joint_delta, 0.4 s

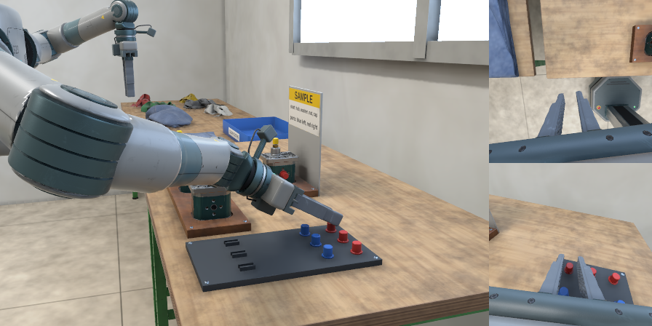R joints 67 65 -92 118 7 -48 -96, 696 -339 46, 86 9 -50, 11 -99 0, 28. L joints 107 91 -85 127 -77 107 -136, 369 502 213, 0 0 -100, 11 -99 0, 25. Torso joints 721. Base. Camera 310 -1114 368, 26 93 -25, 96 -27 -1

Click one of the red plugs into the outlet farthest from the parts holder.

R488494495489478506515500 L499501499501499499500500 T501 B500500500
